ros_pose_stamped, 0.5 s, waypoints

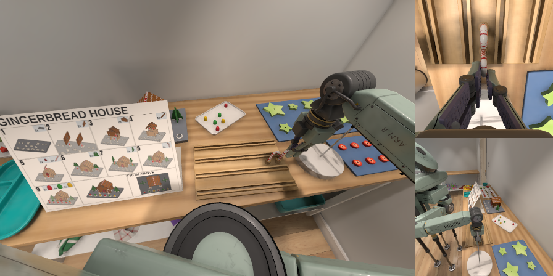R 578 -212 927, 0 3 -100, 95 31 0, 7. Base. Head 13 50. Camera 231 17 1344, 63 14 -77, 22 -98 0
pose: {position: {x: 0.5783, y: -0.2118, z: 0.9270}, orientation: {x: -0.589, y: -0.808, z: -0.010, w: 0.009}}
gripper: {position: 0.0074}
base: {forward: 0.0000, left: 0.0000, turn_left: 0.000}
head: {pan: 0.220, tilt: 0.872}

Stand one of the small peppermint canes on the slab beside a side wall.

pose: {position: {x: 0.5833, y: -0.2112, z: 0.9525}, orientation: {x: -0.589, y: -0.808, z: -0.010, w: 0.009}}
gripper: {position: 0.0035}
base: {forward: -0.0001, left: -0.0003, turn_left: 0.000}
